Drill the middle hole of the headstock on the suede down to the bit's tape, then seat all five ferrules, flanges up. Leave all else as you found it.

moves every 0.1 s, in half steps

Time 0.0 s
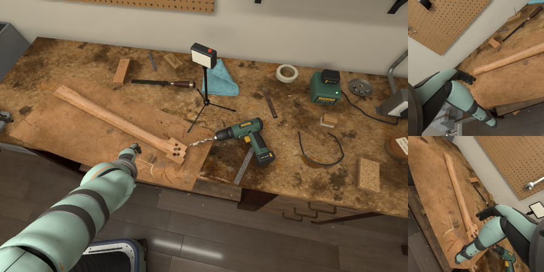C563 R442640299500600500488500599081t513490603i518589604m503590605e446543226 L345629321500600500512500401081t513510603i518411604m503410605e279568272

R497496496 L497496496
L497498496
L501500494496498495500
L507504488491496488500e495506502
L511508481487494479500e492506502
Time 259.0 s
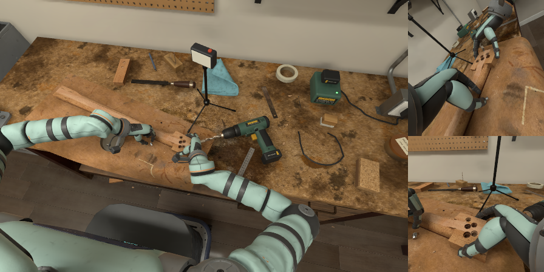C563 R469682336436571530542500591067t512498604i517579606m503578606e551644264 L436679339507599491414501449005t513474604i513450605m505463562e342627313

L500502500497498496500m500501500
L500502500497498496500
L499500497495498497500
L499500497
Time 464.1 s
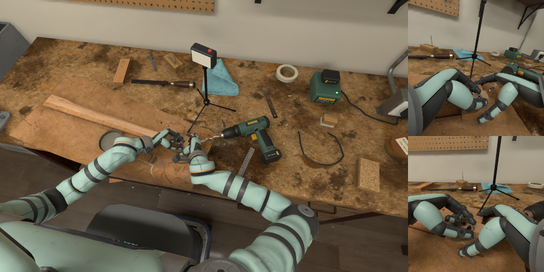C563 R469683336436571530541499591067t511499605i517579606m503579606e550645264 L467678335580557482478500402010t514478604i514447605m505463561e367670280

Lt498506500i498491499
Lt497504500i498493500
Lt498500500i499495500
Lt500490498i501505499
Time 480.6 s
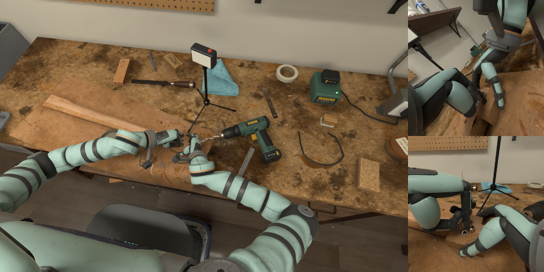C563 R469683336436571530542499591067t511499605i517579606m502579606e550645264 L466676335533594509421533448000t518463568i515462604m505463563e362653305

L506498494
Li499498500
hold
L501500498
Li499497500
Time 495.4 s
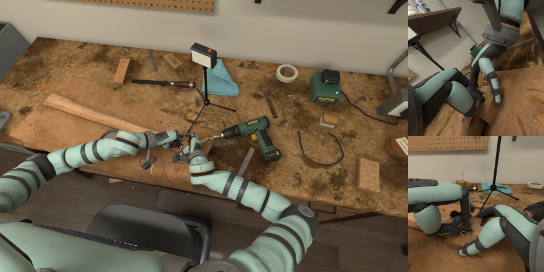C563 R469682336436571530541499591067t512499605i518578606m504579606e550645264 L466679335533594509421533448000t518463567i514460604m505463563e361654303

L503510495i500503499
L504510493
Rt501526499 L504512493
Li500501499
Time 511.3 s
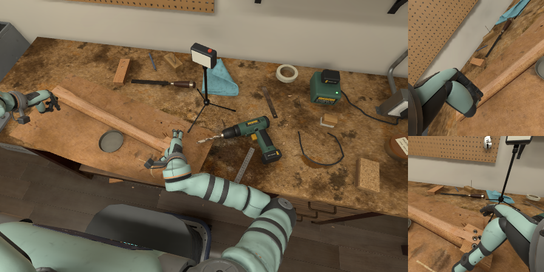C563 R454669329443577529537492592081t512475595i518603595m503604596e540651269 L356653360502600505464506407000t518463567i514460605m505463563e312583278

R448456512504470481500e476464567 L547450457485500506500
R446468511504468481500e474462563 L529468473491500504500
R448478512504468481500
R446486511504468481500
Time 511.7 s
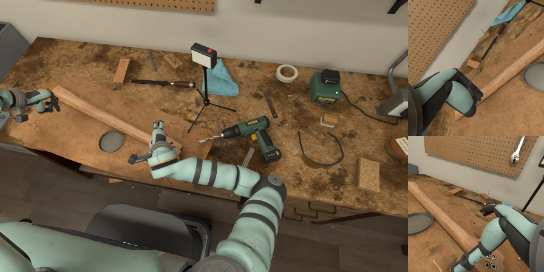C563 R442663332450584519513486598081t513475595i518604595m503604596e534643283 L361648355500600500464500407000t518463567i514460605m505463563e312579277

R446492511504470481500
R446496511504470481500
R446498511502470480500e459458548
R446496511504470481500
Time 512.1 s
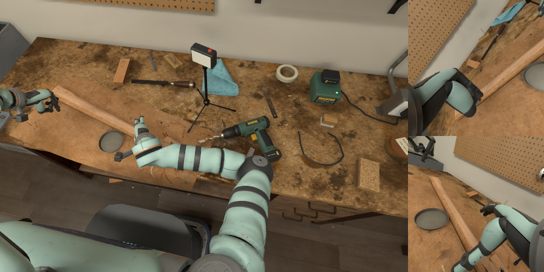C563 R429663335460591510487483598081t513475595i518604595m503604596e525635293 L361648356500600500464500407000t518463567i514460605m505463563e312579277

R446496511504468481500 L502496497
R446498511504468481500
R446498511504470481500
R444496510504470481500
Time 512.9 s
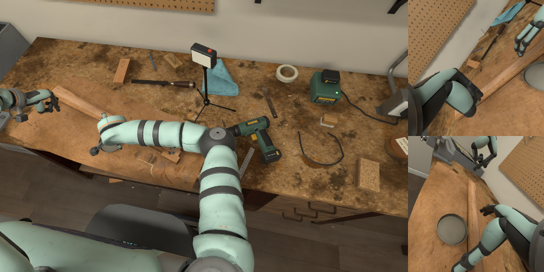C563 R405665340486599502440490579081t513475595i518604595m503604596e500619306 L361648356500600500464500407000t518463567i514460605m505463563e312579277

R451514509504474484500
R454520509504474484500
R458522506503476486500e433480497
R476512502502486492500
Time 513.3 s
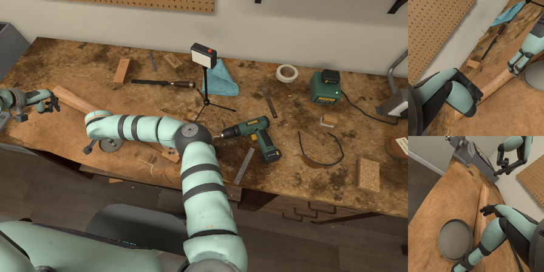C563 R395670342497600503426496567081t513475595i518604595m503604596e486614306 L361648356500600500464500407000t518463567i514460605m505463563e312579277

R494500499
hold
hold
R504498497500500500500
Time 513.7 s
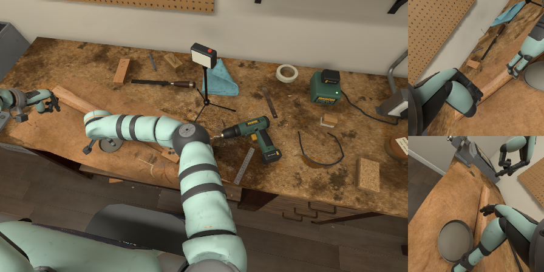C563 R395670342497600503425496566081t513475595i518604595m503604596e484613306 L361648356500600500464500407000t518463567i514460605m505463563e312579277

hold
hold
hold
hold
hold
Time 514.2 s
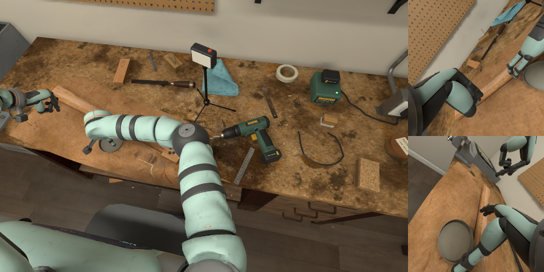C563 R395671342497600503425496566081t513475595i518604595m503604596e484613306 L361648356500600500464500407000t518463567i514460605m505463563e312579277

R504496497
R505496496
hold
R502496497
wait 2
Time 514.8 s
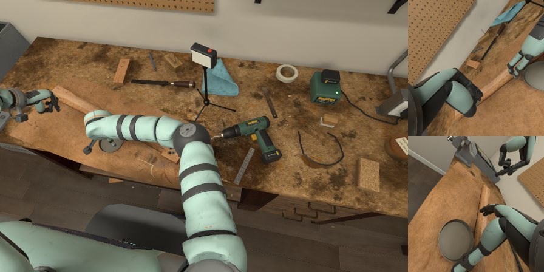C563 R395670342497600503425496566081t513475595i518604595m503604596e485613306 L361648356500600500464500407000t518463567i514460605m505463563e312579277

R503514499
R504532500e490510497
R504540500e486502497
R504538500e487508495
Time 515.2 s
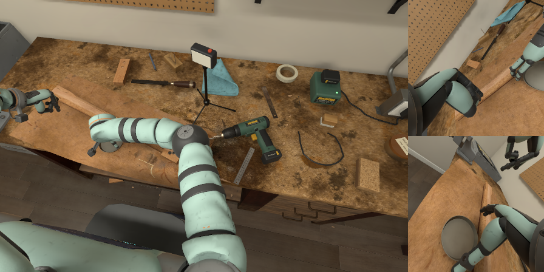C563 R396677342497600503425496566081t513475595i518604595m503604596e484614306 L361648356500600500464500407000t518463567i514460605m505463563e312579277

R504536500
R504536500
R504528497499500497500
R502518497
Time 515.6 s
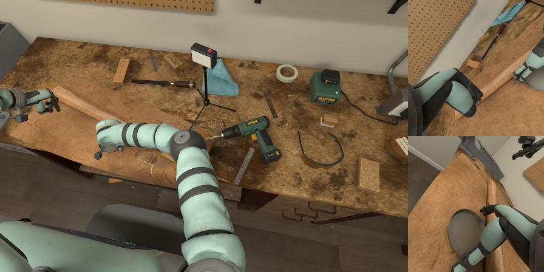C563 R396685343498600502425497566081t513475595i518604595m503604596e482619304 L361648356500600500464500407000t518463567i514460605m505463563e312579277

R501510498
R501508498
R502508497498500499500
R502508497e494514494
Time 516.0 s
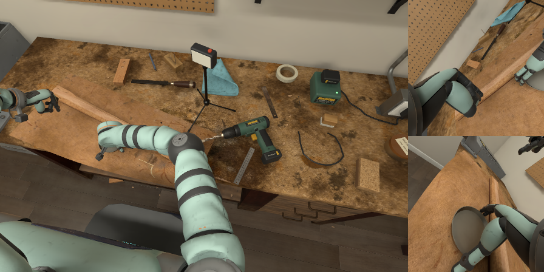C563 R396688343499600501425498566081t512475595i518604595m503604596e481620303 L361648356500600500464500407000t518463567i514460605m505463563e312579277

Re496514495
hold
hold
R502500497t501505503i500494504m500495504
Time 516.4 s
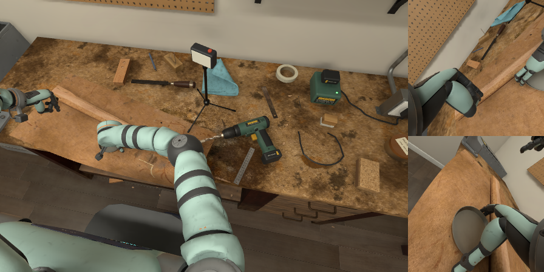C563 R396688343500600501425499566081t512475595i518604595m503605596e480621303 L361648355500600500464500407000t518463567i514460605m505463563e312579277

R502496497
R502494497m501494504
hold
R502496497502500501500
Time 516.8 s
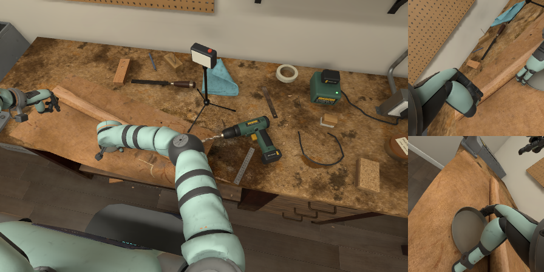C563 R396687343499600501425498566081t513477596i518599599m503601599e481621303 L361648356500600500464500407000t518463567i514460605m505463563e312579277

hold
Rt501517507i500486505m500491502
Rt502538509i499472506m500484503
Rt504551507i499464505m500480503
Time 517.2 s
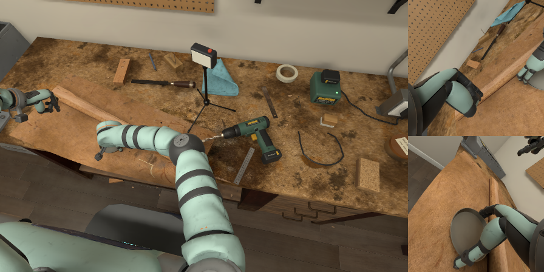C563 R396687342499600502425498566081t513485600i518590602m504591602e481621303 L361648355500600500464500407000t518463567i514460605m505463563e312579277

Rt503544504i499470503
Rt502536505i499476504m500491502
Rt501528505i500481504m500494502
R501502498t500521504i500485504m500496502
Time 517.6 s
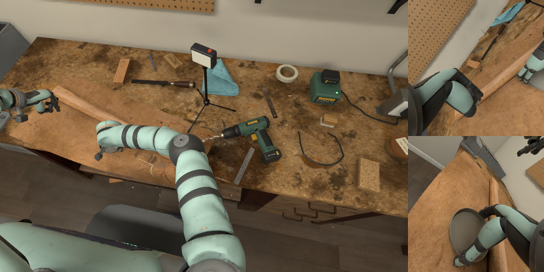C563 R396686342499600502425498566081t513485601i518590603m504590602e481621303 L361648355500600500464500407000t518463567i514460605m505463563e312579277

R503500499503500502500t500514503i500490503m500498501
R503498499i500489504m500497502
Rm500496502
R500498500501500503500t499514503
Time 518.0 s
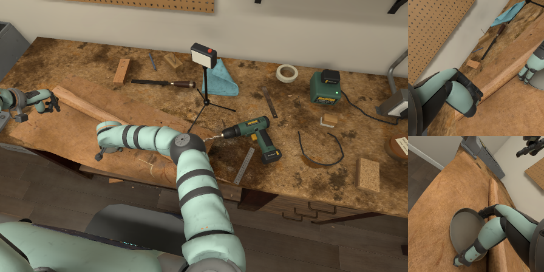C563 R396686342499600502425497566081t514486601i518592603m504591604e482621303 L361648355500600500464500407000t518463567i514460605m505463563e312579277

Rt499515503i499486504m500494501
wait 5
R503496499
R503494499
R501490498
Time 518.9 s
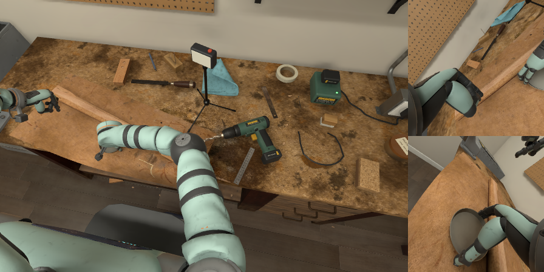C563 R396686342498600502425497566081t513486601i518592603m504590604e482621304 L361648356500600500464500407000t518463567i514460605m505463563e312579277

R501488498
R501484498
R502482497
R502482497
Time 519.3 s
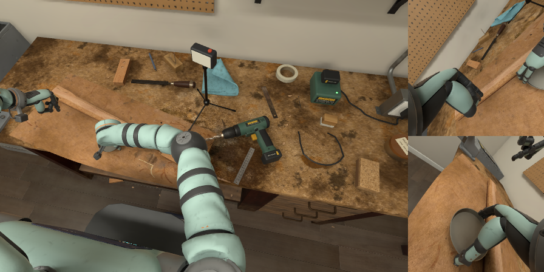C563 R396683343498600503425496566081t513486601i518592603m504591604e483619304 L361648356500600500464500407000t518463567i514460605m505463563e312579277

R502482497
R502486497
hold
hold
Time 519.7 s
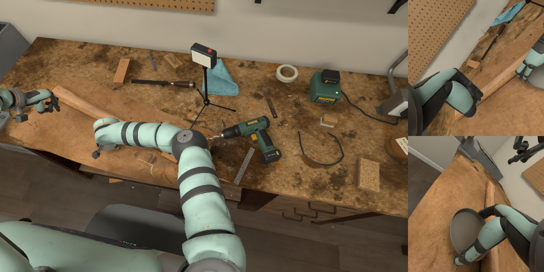C563 R396681342497600503425496566081t513486601i518592603m504591604e483618305 L361648356500600500464500407000t518463567i514460605m505463563e312579277

hold
hold
R516472495500506500500
R531448494500510500500
R536440493500510500500
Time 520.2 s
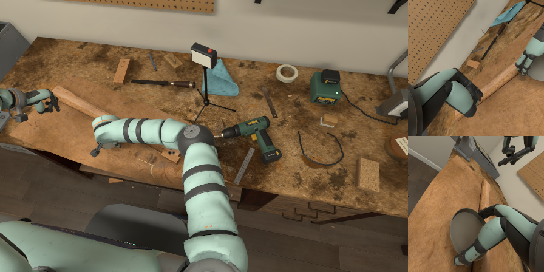C563 R400674342498600503428496570081t513486601i518592603m504591604e487615306 L361648356500600500464500407000t518463567i514460605m505463563e312579277

R537440491500510500500
R539442492500512500500
R542448491500514500500
R550458489500516500500e543466506
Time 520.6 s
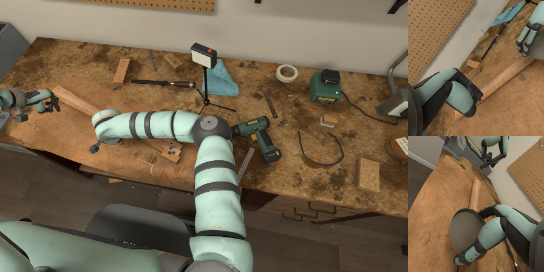C563 R408664341498600503434496575081t513487601i518592603m504591604e497608308 L361648356500600500464500407000t518463567i514460605m505463563e312579277

R561466489500518500500 L506496497
R573476488498522499500 L528496491
R583484487498526499500 L552496481
R586490486498526499500 L562496480
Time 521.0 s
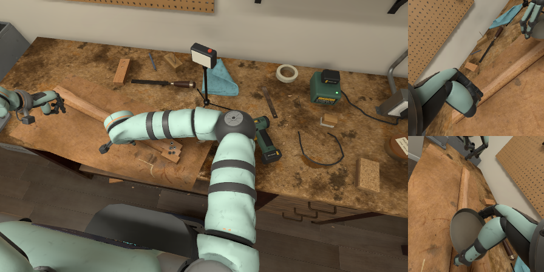C563 R425659339498600504450496587081t513487601i518592603m504591604e510603308 L368648353500600500464500407000t518463567i514460605m505463563e312581279

R587492484500526500500 L562496480
R587492484501526498500 L562498480
R586492486499528497500 L561498477
R586492486498528499500 L560496479
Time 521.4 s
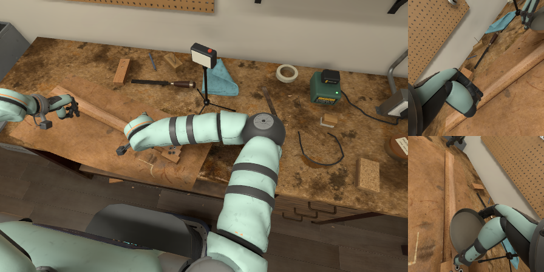C563 R444657336499600504469495595081t513487601i518592603m504591604e524601305 L382648349500600500464500407000t518463567i514460605m505463563e313587285

R588492485498526499500 L560498479
R588494485498526499500 L562498480
R588494485498528499500e553480470 L557496479
R587492487500528500500 L536496486
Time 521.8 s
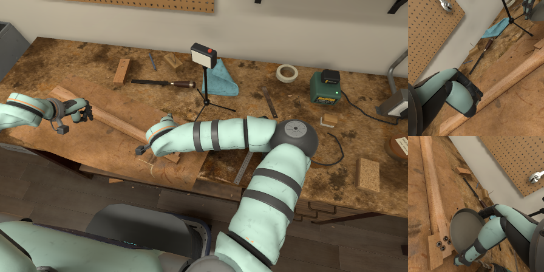C563 R463656334499600504488496599081t513487601i518592603m504591604e537598298 L394648346500600500464500407000t518463567i514460605m505463563e317595294

R586490486500528500500
R587492484498528499500
R587492484499526497500
R586492486499526497500
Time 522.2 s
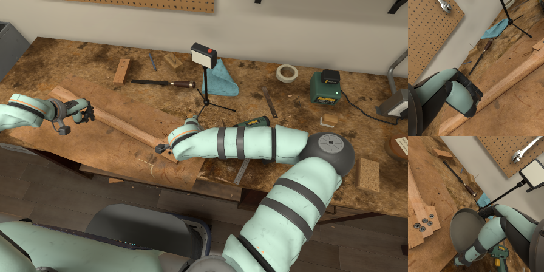C563 R480654331500600504506496600081t513487601i518592603m504591604e550594289 L394648345500600500464500407000t518463567i514460605m505463563e317596295

R586492486500528500500
R586492486500528500500
R580492488498526499500
R549494491498516499500
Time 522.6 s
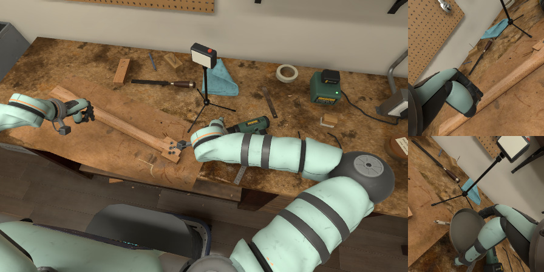C563 R500653329501600504528496596081t513487601i518592603m504591604e559591278 L394648345500600500464500407000t518463567i514460605m505463563e317596295

R516496495
R501498498501500498500
hold
hold
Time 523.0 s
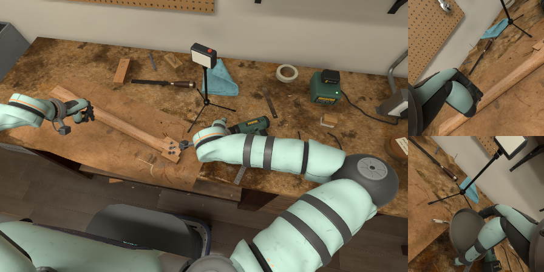C563 R500653329501600504529496596081t513487601i518592603m504591604e560591277 L394648346500600500464500407000t518463567i514460605m505463563e317596295

hold
hold
hold
R498498499
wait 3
